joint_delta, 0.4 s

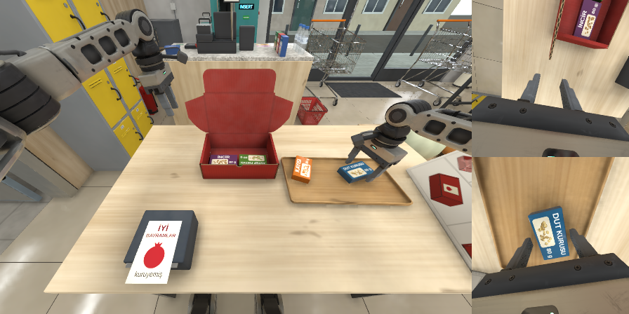R joints 75 65 -84 83 85 -82 -90, 467 -418 34, 0 0 -100, 95 31 0, 74. L joints 94 23 -80 45 91 -98 -68, 602 210 185, 0 -13 -99, -100 1 0, 40. Torso joints 364. Base. Head 0 45. Camera 121 0 439, 71 0 -71, 0 -100 0

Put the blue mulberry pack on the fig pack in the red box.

R496499500499499503500492 B500500500
